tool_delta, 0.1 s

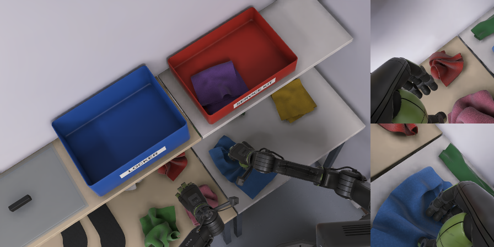R 19 1916 601, -1 100 1, -70 -1 71, 34, tips 15 19 124, 21 68 126, 4 68 125, -12 68 122, -27 74 110. L -141 1789 440, -12 98 17, 53 21 -82, 36, tips 15 -21 124, 21 -72 125, 4 -73 125, -12 -73 121, -28 -75 109. Base. Camera 1932, -9 92 37, 100 10 0

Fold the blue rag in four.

R499499503500500500490t500505500i500493500m500495500r500495500l500496500 L500500500500500500501t500500500m500500500r500500500l500500500 B500500500
